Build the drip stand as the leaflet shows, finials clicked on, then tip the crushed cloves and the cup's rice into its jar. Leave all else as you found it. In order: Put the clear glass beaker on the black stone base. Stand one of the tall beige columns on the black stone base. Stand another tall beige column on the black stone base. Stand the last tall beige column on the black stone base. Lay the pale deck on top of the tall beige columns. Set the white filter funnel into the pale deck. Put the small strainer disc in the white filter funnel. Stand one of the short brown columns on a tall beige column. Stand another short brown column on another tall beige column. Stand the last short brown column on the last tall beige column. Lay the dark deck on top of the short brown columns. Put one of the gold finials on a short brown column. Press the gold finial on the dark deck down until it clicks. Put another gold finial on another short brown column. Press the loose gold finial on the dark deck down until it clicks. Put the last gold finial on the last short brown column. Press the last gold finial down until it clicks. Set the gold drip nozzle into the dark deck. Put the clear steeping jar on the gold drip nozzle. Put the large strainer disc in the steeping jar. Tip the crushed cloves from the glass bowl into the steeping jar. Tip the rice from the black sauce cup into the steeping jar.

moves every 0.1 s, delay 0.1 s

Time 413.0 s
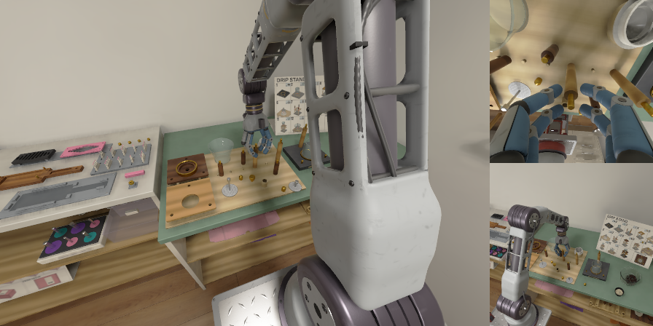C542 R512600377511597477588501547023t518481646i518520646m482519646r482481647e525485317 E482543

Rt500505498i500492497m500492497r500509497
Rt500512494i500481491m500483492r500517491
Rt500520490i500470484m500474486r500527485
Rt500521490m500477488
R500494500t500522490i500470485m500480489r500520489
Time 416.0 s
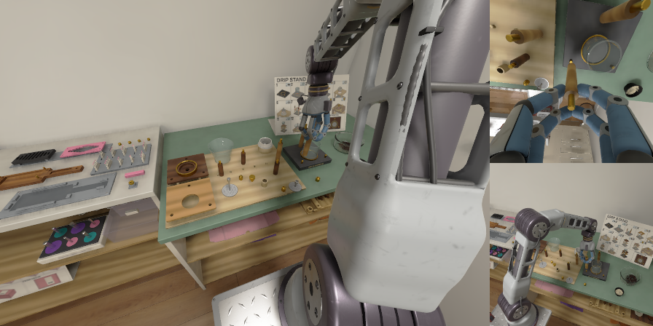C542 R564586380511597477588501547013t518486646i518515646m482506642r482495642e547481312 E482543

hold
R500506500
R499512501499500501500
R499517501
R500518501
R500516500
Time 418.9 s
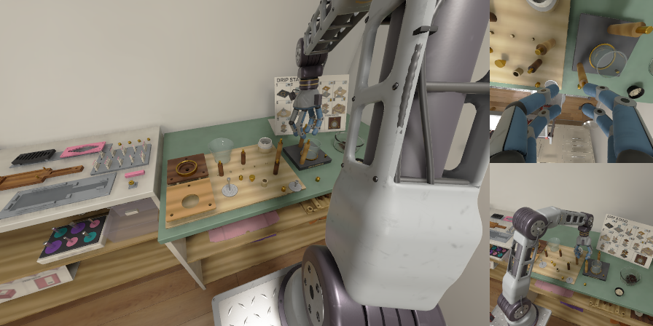C542 R554581382511597476588502547036t518474647i518526647m482525646r482475646e543480311 E482543

R466499507
R477505505501500500500
R488511503
R496513501
R500511500
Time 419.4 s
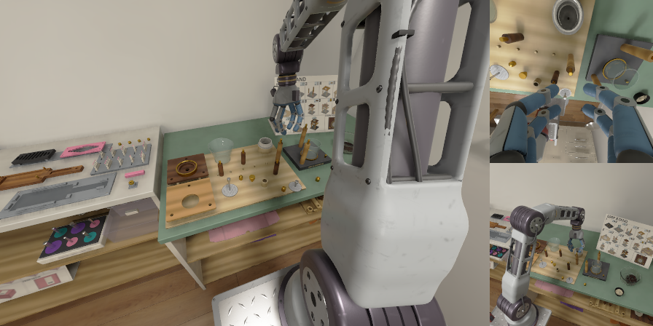C542 R539580385511597477588501547036t518474647i518526647m482526646r482475646e537482314 E482543

R500506500500500500500
R500503500
hold
hold
hold
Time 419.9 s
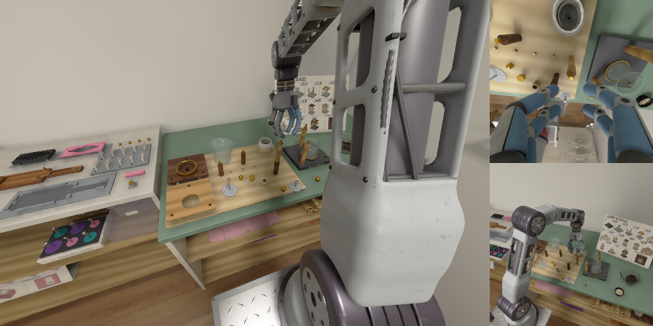C542 R538584386511597477588501547036t518474647i518526647m482526646r482475646e537482315 E482543

R500506500
R501513501
R501523501
R500530500
R500530500
R500524500
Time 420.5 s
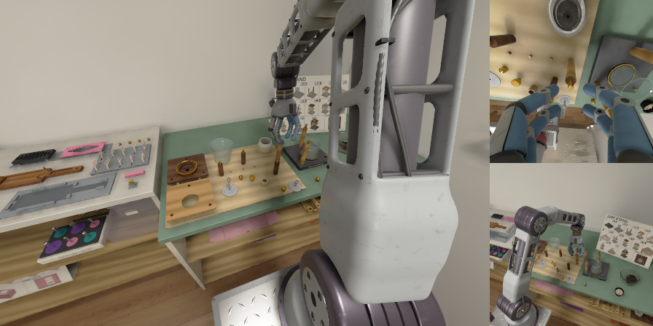C542 R538593386511597477588501547036t518474647i518526647m482526646r482475646e536485319 E482543

R500516500
R500508500
hold
hold
hold
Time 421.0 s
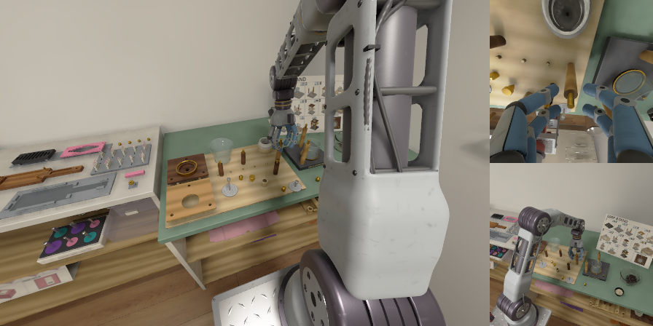C542 R539600386511597477588501547036t518474647i518526647m482526646r482475646e536487322 E482543

R500501500t500503500i500496500m500497500r500503500
Rt500507500i500493500m500494500r500506500
Rt500510500i500490500m500490500r500510500
Rt500511500i500488500m500489500r500511500
Rt500503500i500498500m500498500r500502500
Rt500506497i500490496m500491497r500509497
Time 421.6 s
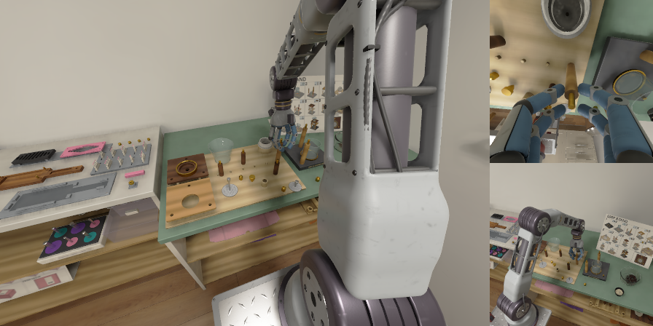C542 R539600386511597477588501547017t518484647i518517647m482516647r482484646e536487322 E482543

Rt500514493i500479490m500482491r500518491
Rt500522489i500468483m500471484r500529484
Rm500477487r500523487
R500494500t500522490i500469484m500481490r500519490
R500487500
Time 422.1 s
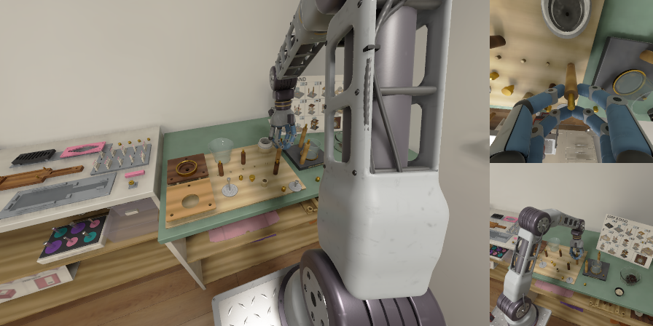C542 R539600386511597477588501547013t518485646i518515646m482505641r482495641e536487322 E482543

R500477500
R500468500
R504458500
R509452501
R520453501
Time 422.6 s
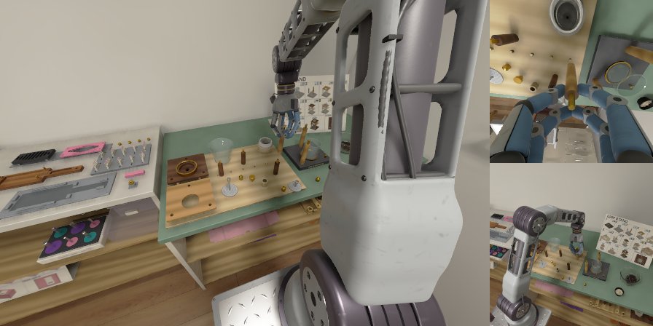C542 R540584386511597477588501547013t518486646i518515646m482505642r482495642e537483316 E482543

R530459502
R541471503
R548482504499500499500
R553494504
R553500504
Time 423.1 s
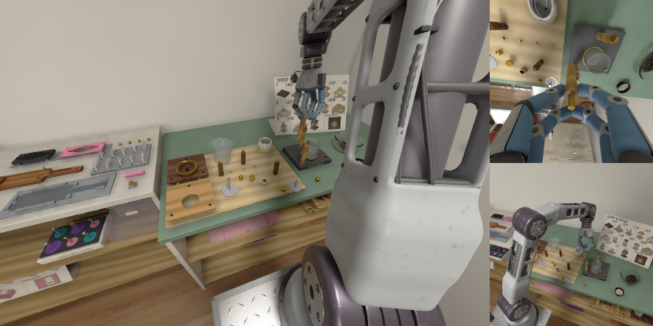C542 R556568387511597477588501547013t518486646i518515646m482505642r482495642e543480311 E482543

R554503504
R553505504
R550511504
R545517503
R532524502
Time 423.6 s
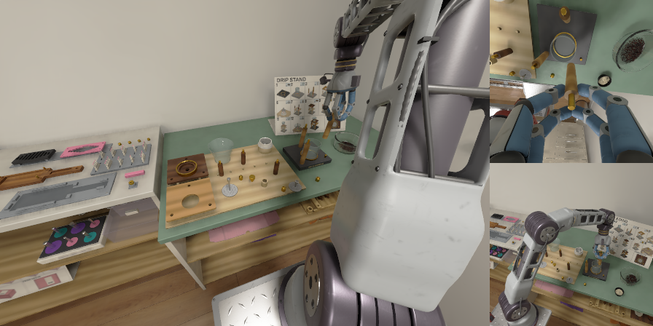C542 R586571390511597477588501547013t518486646i518515646m482505642r482495642e554484316 E482543

R518528501
R507526501
R503520500
R500513500
R500509500
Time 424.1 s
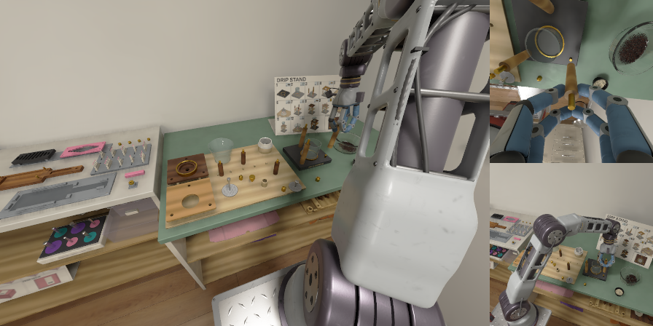C542 R594584390512597477588501547013t518486646i518515646m482505642r482495642e559488321 E482543

R499505500
R500503500
hold
hold
hold
R499504501
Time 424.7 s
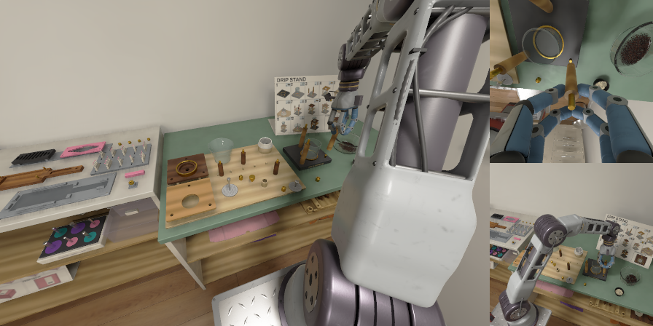C542 R594586390512597477588501547013t518486646i518515646m482505642r482495642e560489322 E482543

R499509501
R499515501
R500517501
R500515501
R500512500
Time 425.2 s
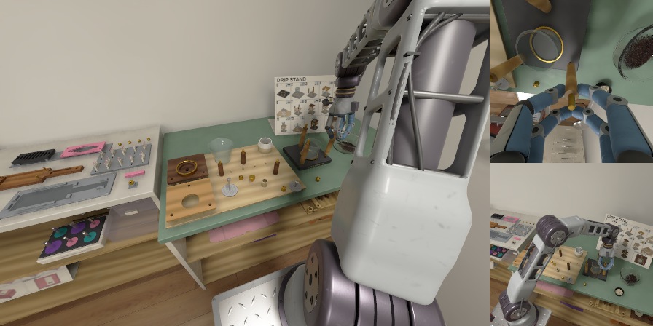C542 R593592391512596477588501547013t518486646i518515646m482505642r482495642e560490324 E482543

R500510500
R500510500
R500508500
R500507500
R500504500
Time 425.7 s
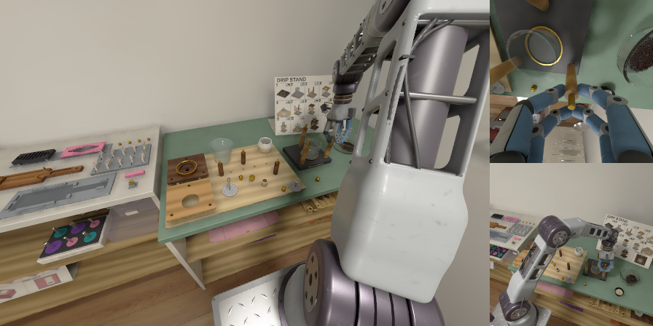C542 R593597391512597477588501547013t518486646i518515646m482505642r482495642e561492326 E482543

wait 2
Rt500511495i500483493m500490495r500510495
R500499500t500501500i500499500m500499500r500501500
Rt500499500i500501500m500501500r500499500
hold
Rt500499499i500500499m500500499r500500499
Rm500501500r500499500
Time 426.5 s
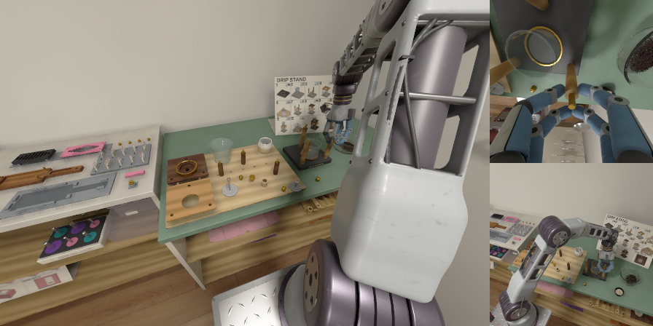C542 R593597391512597477588501547018t518484646i518518646m482507643r482493642e561492326 E482543

Rt500495500i500504500m500505501r500495501
Rt500491500i500509500m500512502r500487502
Rm500514503r500486503
Rt500496501i500504501m500512503r500488503
Ri500501500m500508502r500492502
Rt500499501i500501501m500506502r500494502
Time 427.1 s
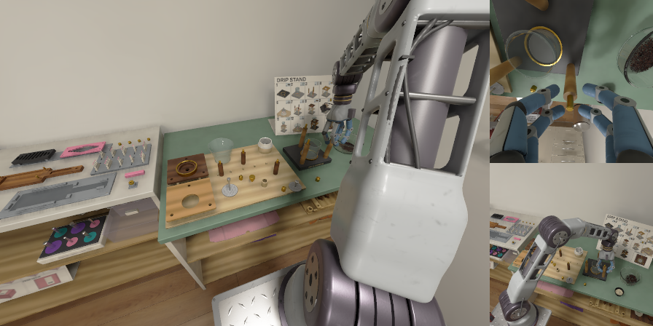C542 R593597391512597477588501547034t518475646i518525646m482520645r482480645e561492326 E482543

Rt500484503i500516503m500518504r500482504
Rt500456499i500544500m500545500r500455500
Rt500438489i500565488m500566488r500434488
Rt500441478i500562479m500563479r500437479
Rt500463480i500541480
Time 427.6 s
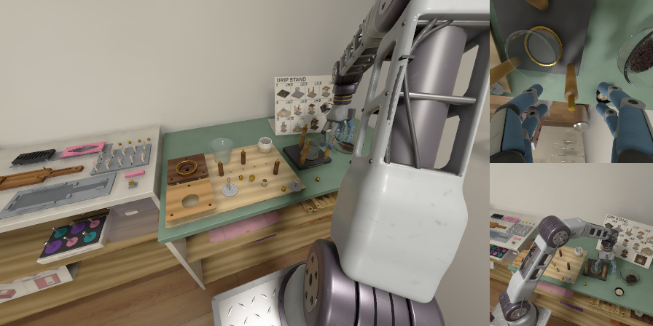C542 R593597391512597477588501547109t518436647i518562649m482561649r482439649e561492326 E482543

Rt500483487m500519487r500481487
Rt500491494
Rt500492493
Rt500498497
R500497500t500506504i500493504m500493504r500506503
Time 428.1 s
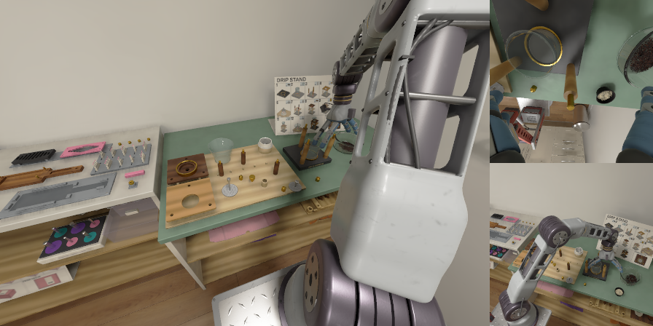C542 R593597391512597477588501547126t518399628i518602629m482602629r482399630e561492326 E482543

R500491500r500506504
R497480499
R492468497500501501500i500498501m500498501
R480467492501501501500
R465477486502501501500
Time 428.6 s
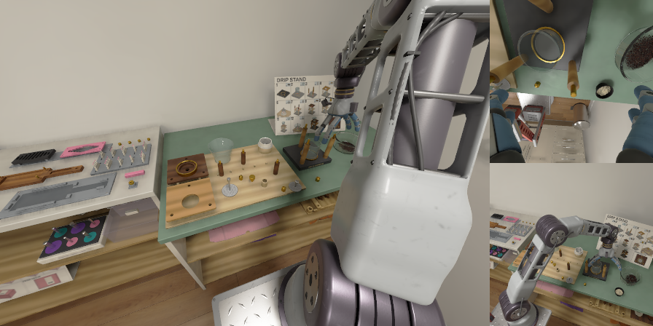C542 R592592390512597477588501547126t518405632i518595633m482594633r482405633e559489323 E482543

R454489482502502501500
R450498481502502501500
R449503481502502501500
R448504481503502502500
R448503480503502502500
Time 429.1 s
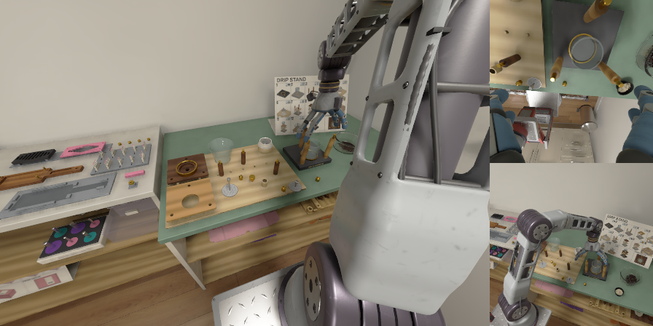C542 R569584381510598480590500544126t518405632i518595633m482594633r482405633e549480310 E482543

R449503480502502502500
R449504481502502501500
R449504481503502501500
R449504480503501502500
R449504481502501502500
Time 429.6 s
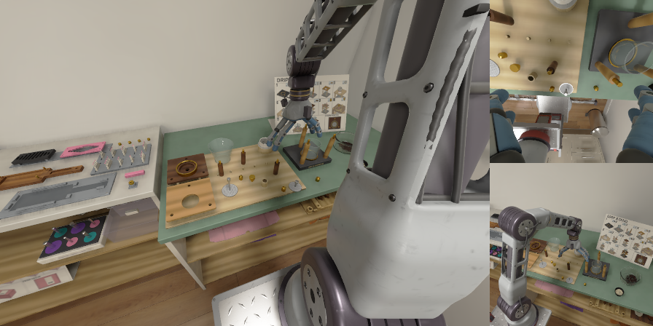C542 R542586371508599485591499541126t518405632i518595633m482594633r482405633e539475299 E482543

R449504481502502502500
R449503481502502502500
R449503481503502502500
R449504481503502502500
R449504481502502502500
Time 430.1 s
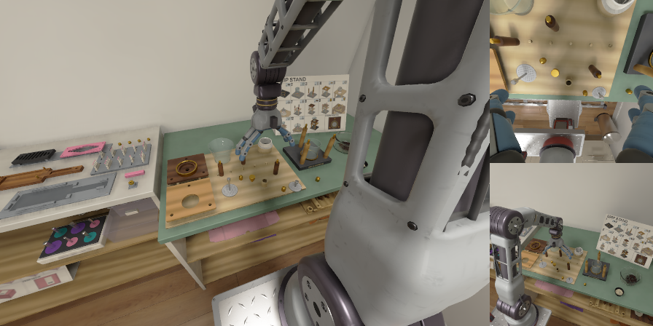C542 R515588360505599489592499538126t518405632i518595633m482594633r482405633e532472292 E482543

R449504481502502502500
R448504481503502501500
R449504480503501501500
R449504480502501502500
R449503480502502502500
